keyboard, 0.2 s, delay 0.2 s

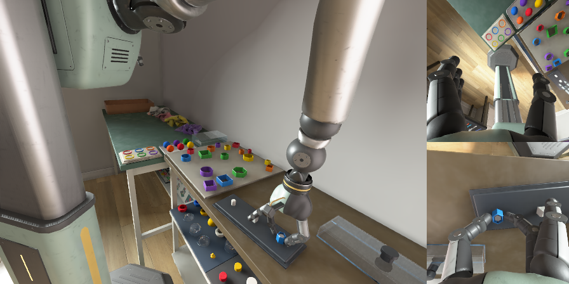R 195 398 378, -4 100 3, -63 -4 78, 21, tips 0 -20 144, 23 87 142, 0 19 146, -23 87 141. L -377 -6 885, 0 100 0, 97 0 -24, 126, tips 0 76 145, 23 -74 147, 0 -74 147, -23 -74 147. Camera 435, 2 36 93, 100 -4 0

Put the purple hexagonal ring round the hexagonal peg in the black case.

R> a2 r13 w33 z18 index 0 3 -2 ring 0 3 -2
